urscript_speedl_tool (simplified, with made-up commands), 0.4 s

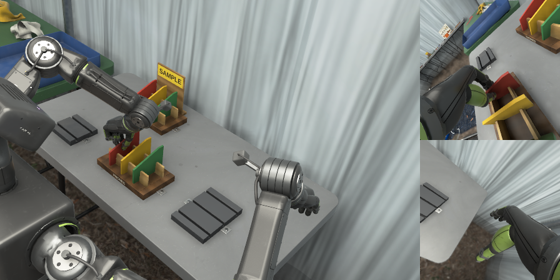R 238 702 676, 0 100 0, 66 0 75, 96, tips 15 -12 123, 21 106 124, 4 106 125, -13 107 122, -28 104 102. L -182 864 1095, -6 100 5, 73 7 -68, 0, tips 15 -39 124, 24 -54 126, 7 -54 125, -9 -40 58, -21 -40 52. Base. Camera 945, 6 60 80, 99 -11 0

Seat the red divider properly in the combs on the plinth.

right: speedl(in_tool([0.000, 0.000, 0.000, 0.00, 0.00, 0.00]), a=5)
right: rq_move(0)
right: set_thumb([0.000, 0.000, 0.000])
right: set_index([0.000, 0.000, 0.000])
right: set_middle([0.000, 0.000, 0.000])
right: set_ring([0.000, 0.000, 0.000])
right: set_little([0.000, 0.000, 0.000])
left: speedl(in_tool([0.000, -0.001, -0.008, 0.00, -0.01, 0.00]), a=5)
left: rq_move(255)
left: set_thumb([0.000, 0.000, 0.000])
left: set_index([0.000, 0.000, 0.000])
left: set_middle([0.000, 0.000, 0.000])
left: set_ring([-0.001, -0.006, -0.004])
left: set_little([-0.001, -0.003, -0.003])
set_base([0.000, 0.000, 0.000])
